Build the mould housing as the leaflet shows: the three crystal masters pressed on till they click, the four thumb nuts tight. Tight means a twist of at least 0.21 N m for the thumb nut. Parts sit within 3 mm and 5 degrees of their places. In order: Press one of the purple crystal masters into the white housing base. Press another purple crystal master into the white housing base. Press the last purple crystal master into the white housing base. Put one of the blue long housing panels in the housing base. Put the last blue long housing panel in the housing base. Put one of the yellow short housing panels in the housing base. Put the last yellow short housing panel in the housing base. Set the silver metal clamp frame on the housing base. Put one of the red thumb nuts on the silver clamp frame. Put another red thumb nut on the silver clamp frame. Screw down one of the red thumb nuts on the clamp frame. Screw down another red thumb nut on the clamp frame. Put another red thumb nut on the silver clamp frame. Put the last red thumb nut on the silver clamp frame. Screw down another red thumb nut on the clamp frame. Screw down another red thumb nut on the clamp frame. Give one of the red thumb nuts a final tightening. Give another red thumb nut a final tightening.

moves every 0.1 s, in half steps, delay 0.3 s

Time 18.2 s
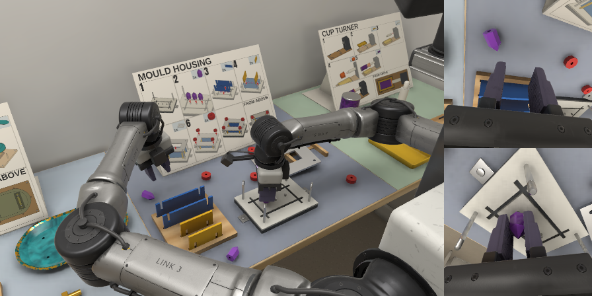C536 R526659419500600500501500600018e604620445 L453651433507599511570488571033e452611346

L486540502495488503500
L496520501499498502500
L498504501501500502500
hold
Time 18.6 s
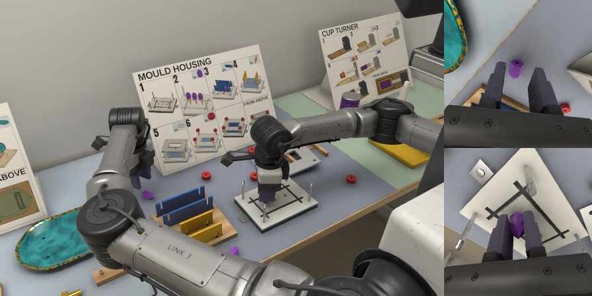C536 R526659419500600500501500600018e604620445 L444659433501600500545500589033e456613352

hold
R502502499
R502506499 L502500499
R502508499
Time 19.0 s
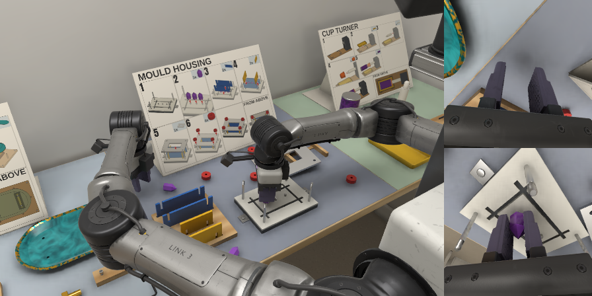C536 R526659419500600500501500600018e604620445 L444660433500600500545500589033e456613352

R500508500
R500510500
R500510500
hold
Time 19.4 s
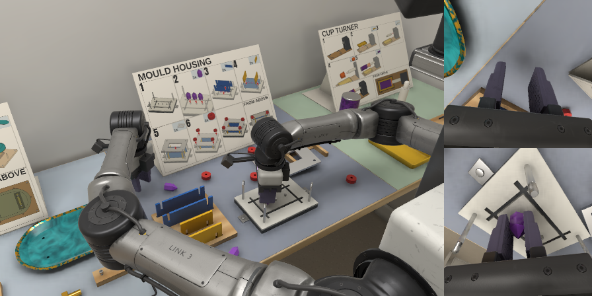C536 R526661419500600500501500600018e604621445 L444660433500600500545500589033e456613352

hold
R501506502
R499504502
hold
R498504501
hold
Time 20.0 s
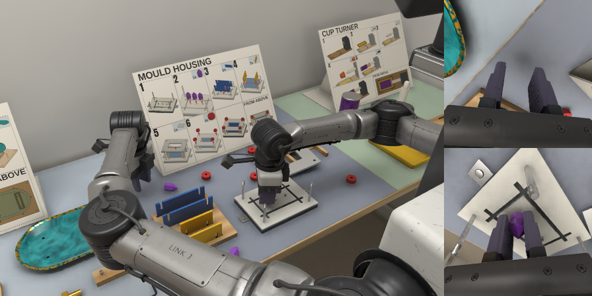C536 R526661419500600500501500600018e604621445 L444660433500600500545500589033e456613352

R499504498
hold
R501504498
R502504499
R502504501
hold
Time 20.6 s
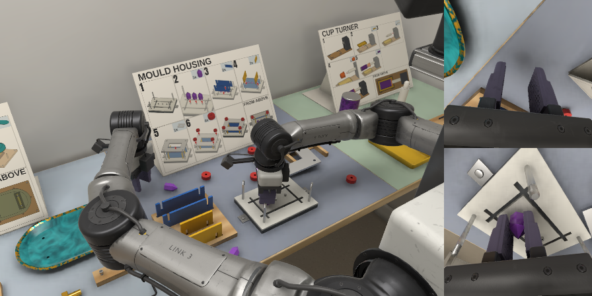C536 R526661419500600500501500600018e604621445 L444660433500600500545500589033e456613352

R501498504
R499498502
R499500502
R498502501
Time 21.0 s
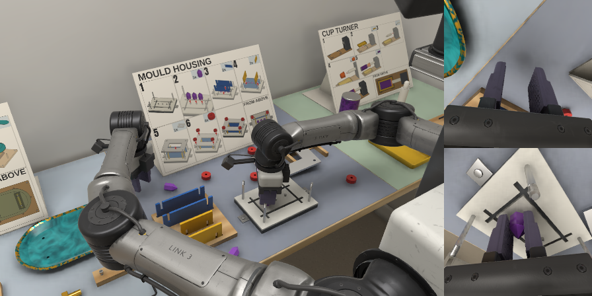C536 R527661419500600500501500600018e604621445 L444660433500600500545500589033e456613352

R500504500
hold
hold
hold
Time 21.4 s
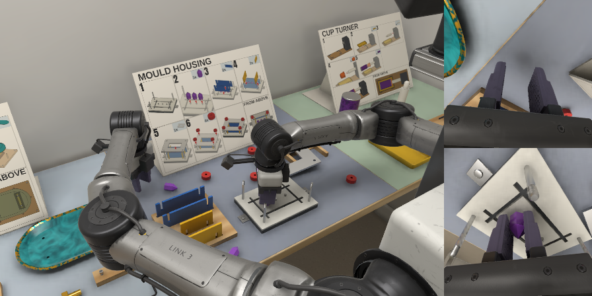C536 R527661419500600500501500600018e604621445 L444660433500600500545500589033e456613352

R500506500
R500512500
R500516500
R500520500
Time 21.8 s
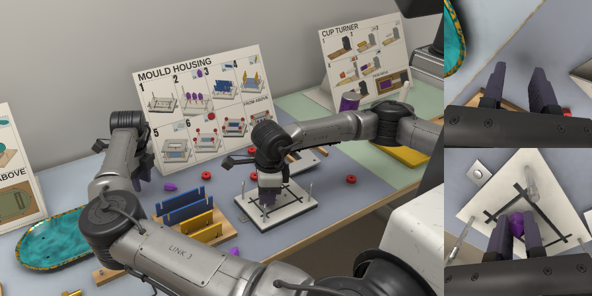C536 R527662419500600500501500600018e604621445 L444660433500600500545500589033e456613352

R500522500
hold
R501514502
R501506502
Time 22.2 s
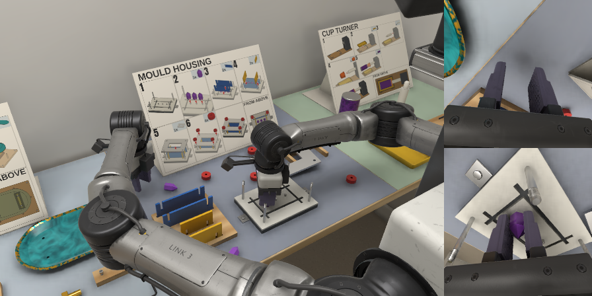C536 R527662419500600500500500600018e604622445 L444660433500600500545500589033e456613352

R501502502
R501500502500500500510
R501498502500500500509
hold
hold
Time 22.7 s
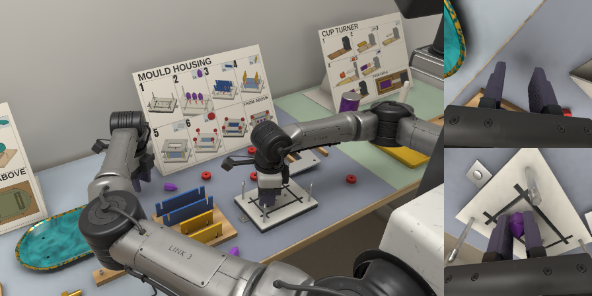C536 R527662419500600500501500600018e604622445 L444660433500600500545500589033e456613352

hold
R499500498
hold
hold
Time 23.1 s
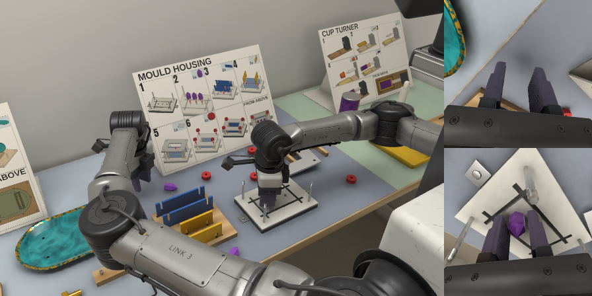C536 R527662419500600500501500600027e604621445 L444660433500600500545500589033e456613352

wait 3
R500472500 L517492510500490500500
R502444501499504504500 L537484522500480500500
R513422511499518521500 L556478533500470500500
R523414519498532540500 L563484535500466500500
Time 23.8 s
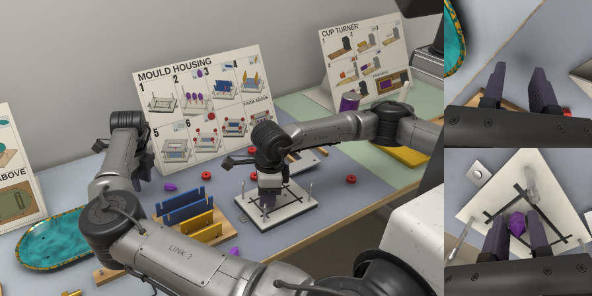C536 R527660419500600500501500600027e604620445 L445659434500600500543500590033e456613353

R533414523491542552500 L548506525500476500500
R537420523486546557503 L521528509500490500500
R535422522481544561500 L502524499500496500500
R533418523477542562500
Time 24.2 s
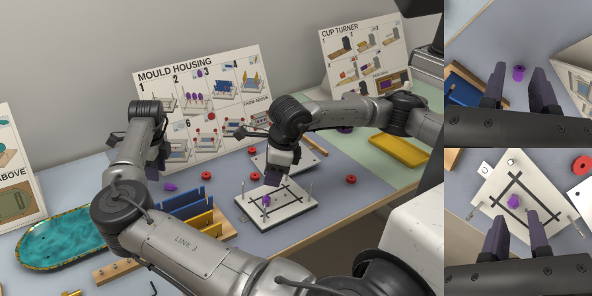C536 R531642423475597500521505598027e617617449 L456657440500600500524500597033e460612358

R535418524472540559500
R535422524469536557500
R529438517473526546500 L502502499
R520456511479516532500
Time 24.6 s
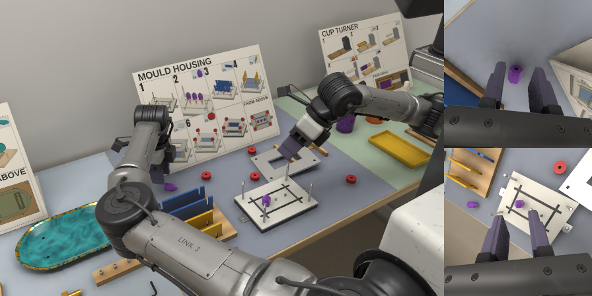C536 R538625427435576500542535584030e640621450 L457660440500600500522500598033e460614359

R508476508490508517500
hold
R498500501499500502500
hold
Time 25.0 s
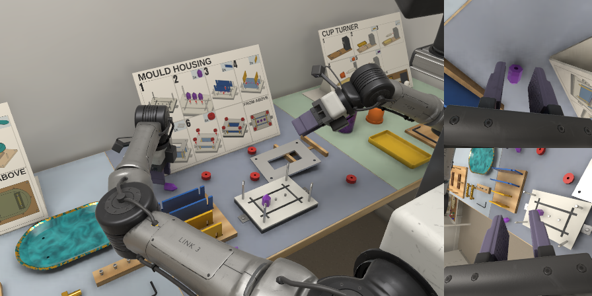C536 R543614430419558500541557571030e651625447 L457660440500600500522500598033e460614358

R500500500500500500500
L500502500
R500500500 L502520499
L504538499
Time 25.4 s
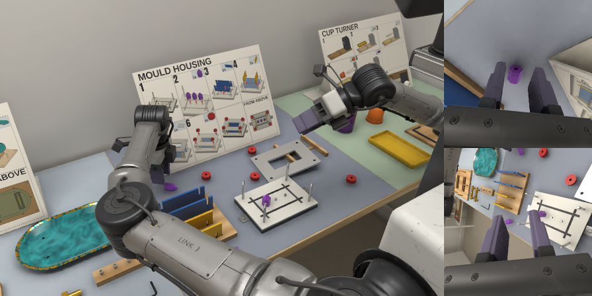C536 R543614430418557500540557571030e652626447 L457660440500600500522500598033e460614358

L503544497
L501538498
L500524500
hold
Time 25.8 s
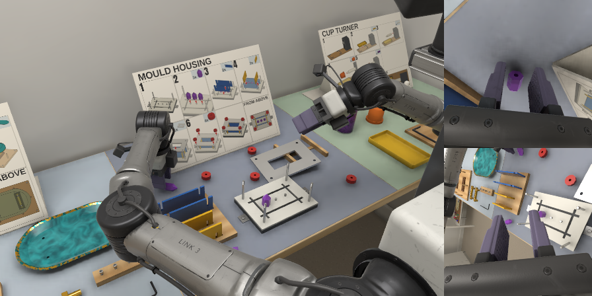C536 R543614430418557500541557571030e652626447 L457666440500600500522500598033e461617358

hold
L500500500498500501467
hold
hold
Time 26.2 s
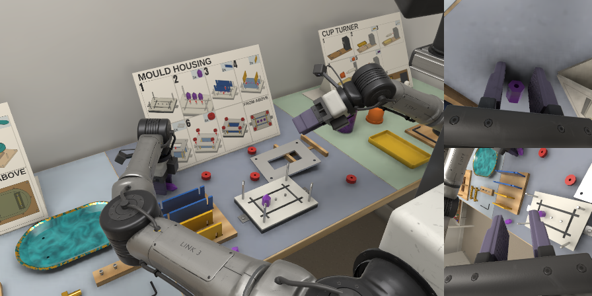C536 R543614430418557500540557571030e652626447 L457669440500600500522500598033e461618358

hold
hold
hold
hold
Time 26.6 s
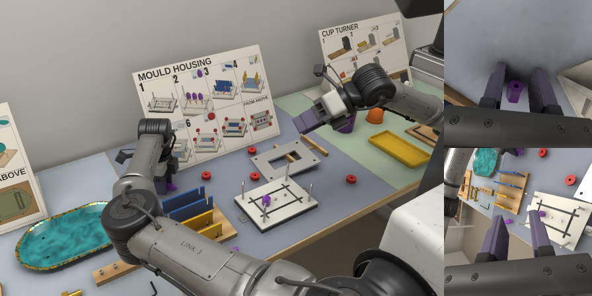C536 R543614430418557500541557571030e652626447 L457670440500600499522501598024e462618359

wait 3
R479518497 L506476498503498497500
R460534496e469518500 L520452499507496496500
R451540494 L550444495520488489500
R459534494 L584446491532482479500
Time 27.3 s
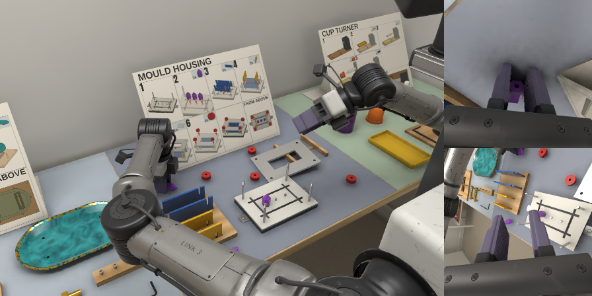C536 R543615430418557501541557571030e650626447 L458669440500600500522500598021e461618358

R478522495 L608448485536478472500
R495508497 L614446485538478470500
L614446487537478468500
L612444487537478466500
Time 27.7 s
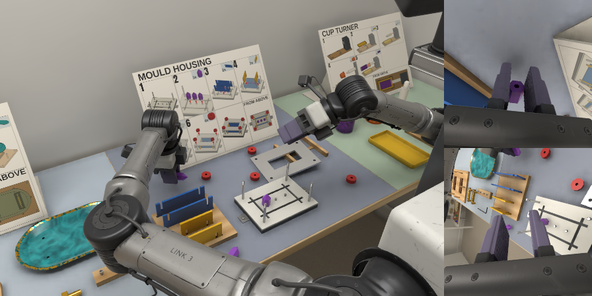C536 R534622429418557500540557571030e643630447 L470657439509598518511482598021e454618348

L610444486535480466500
L610444486534482464500
R500500500 L608444486534484462500
L602446488532486463500
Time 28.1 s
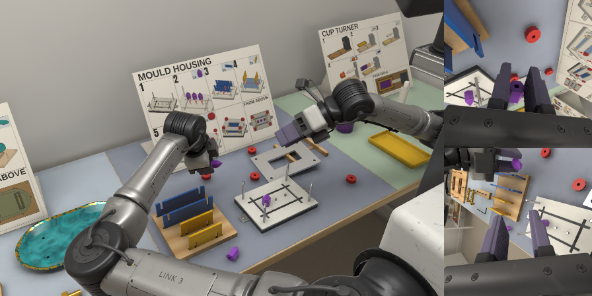C536 R534623429418557500540557571030e643631447 L494645436525585545488456589021e451623340

L580456490524488471500
L556468494517492479500
L530484496510496489500
hold
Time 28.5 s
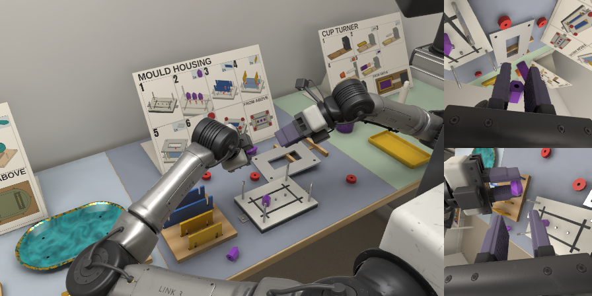C536 R534623429418557500541557571030e643631447 L518633432538562568463443573021e453631339

hold
L498500501500502500500
hold
hold
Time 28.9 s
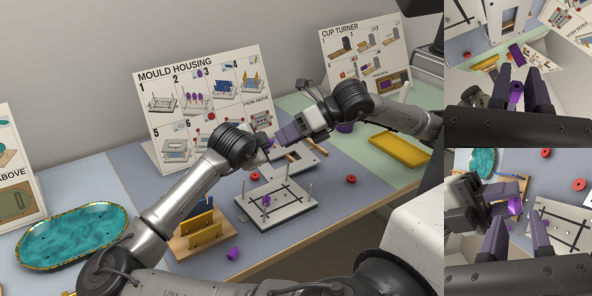C536 R533623429418557500541557571030e643631447 L522631432540557572459441570021e455633340

R484508500
R469518500502502499500
R463522499
R469518500
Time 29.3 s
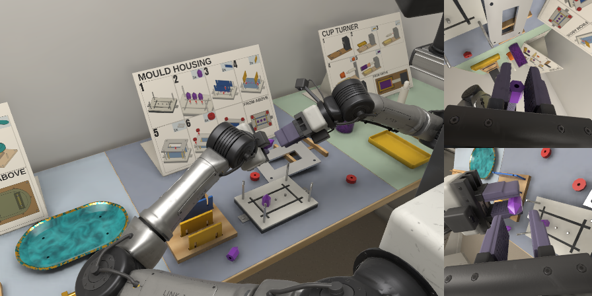C536 R532623429418557500541557571030e642631447 L522631432541557571460441570021e454633340

R484512500
hold
hold
R501498502500500500470
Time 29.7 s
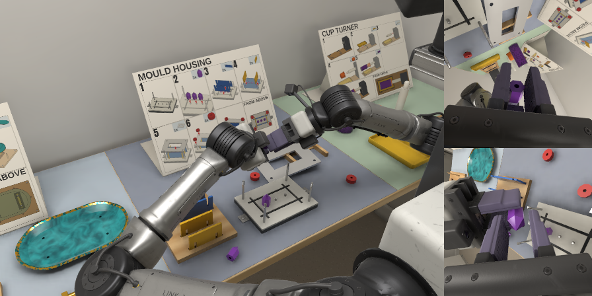C536 R526627429418558501541557571030e637634446 L522630432541557571460441570021e454633340

hold
R500500500
hold
hold
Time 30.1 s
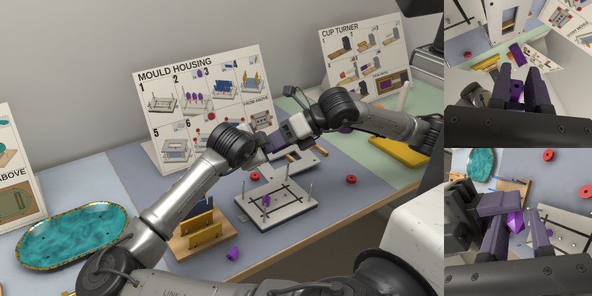C536 R526627429418558501541557571030e637634446 L522631432541557571460441570021e454633340

hold
hold
hold
L500500500500500500512
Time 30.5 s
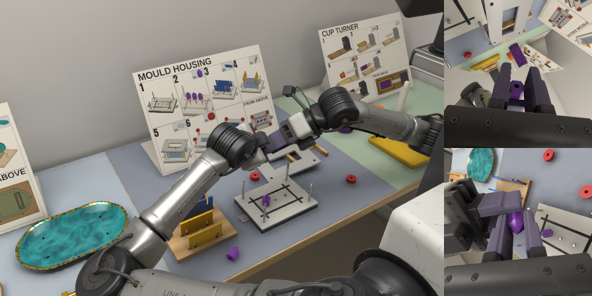C536 R526627429418557501541557571018e637634446 L522631432541557571460441570021e454633340

hold
hold
hold
hold
hold
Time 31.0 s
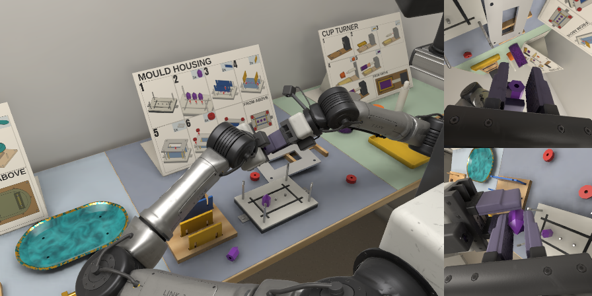C536 R526627429418558502541557571018e637634446 L522631432541557571460441570033e454633340

R508498500503498495500 L496492491
R520498497507494488500 L485480473
R523512494514486476500 L478482456500510516500
R518538489524476459500 L475502444503530543500
R509554487530468447500 L477520442503546559500e471448468
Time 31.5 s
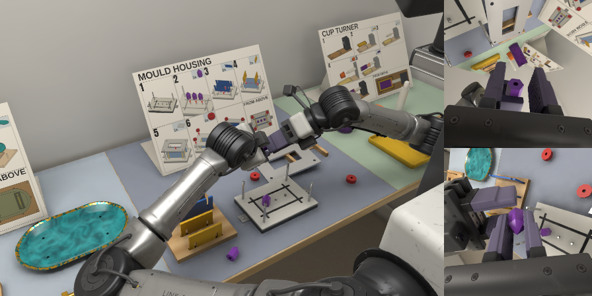C536 R528627429421561502542553573018e637632447 L521629429541557571460441570033e453632338

R509560487528462441500 L477530444500552564500
R511560487522460441500 L478532446500556564500
R513558488518458442500 L482534445497562561500
R513558488514456443500 L482534445496564557500
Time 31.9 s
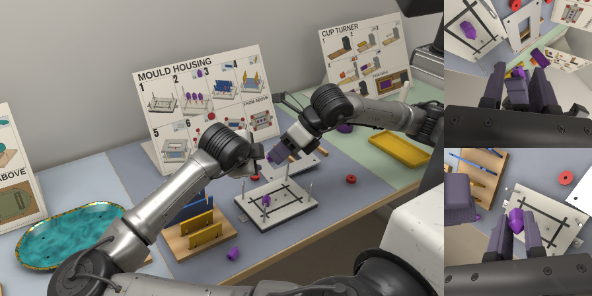C536 R531637427447585501537523590018e630623449 L515632417535571561505433574033e447622331

R511562487510454444500 L482534445494566555500
R510560489505464455500 L479532443493570551500
R507556494502480475500 L479532443490572548500
R504542499501492489500 L481532443486574543500e493474489
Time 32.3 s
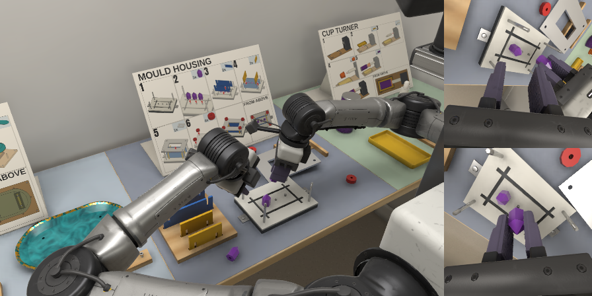C536 R534650424487599500510502599018e617618449 L511639406526586545564450558033e444616327

R502520499 L484532444485576539500
L480530445484576535500
R500500500500500500500 L478530446481578532500
R500500500 L480532445480578526500
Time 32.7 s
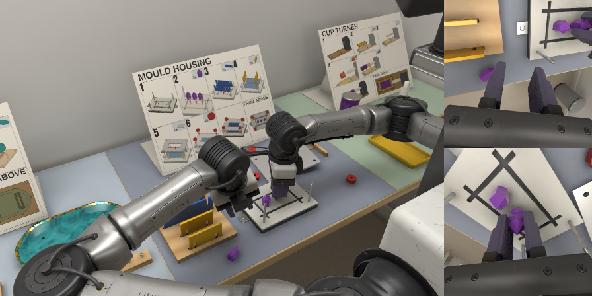C536 R535659423499600500501500600018e613620448 L506647392514596523598484508033e443612324

L482536447477576523500
L485542458482560517500
L492546477488536509500
L497538490495514503500
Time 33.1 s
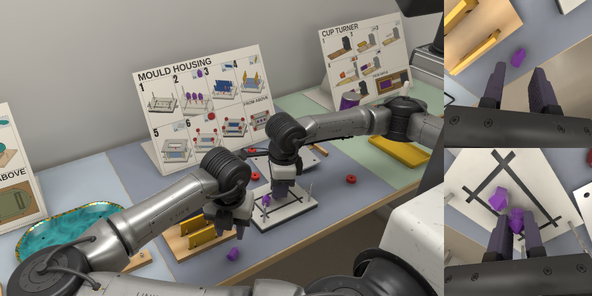C536 R535659423499600500501500600018e613620448 L502654380502600504589499455033e442611322

L499518496498504501500
hold
hold
hold
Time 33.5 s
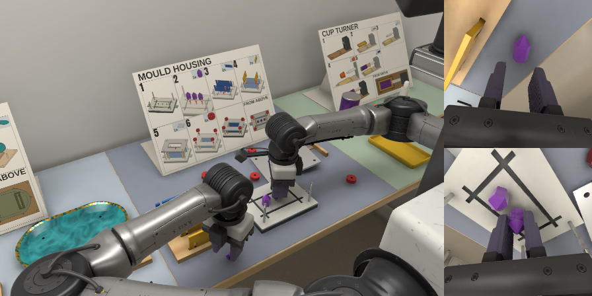C536 R535659423499600500501500600018e613620448 L501660378500600500584500445033e442614321

R502502499
R502506499
R502508499
R500508500
R500508500
